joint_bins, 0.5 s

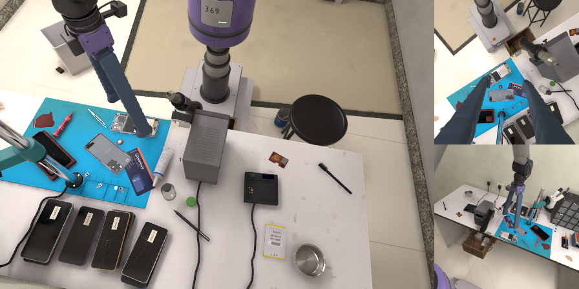R joints 15 38 110 1 33 23, 661 -171 164, 0 1 -100, 63 78 1, 130. Torso joints 237. Camera 1032 126 815, -44 -3 -90, -17 98 5

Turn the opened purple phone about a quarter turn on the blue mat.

144 145 145 127 93 182 175 128
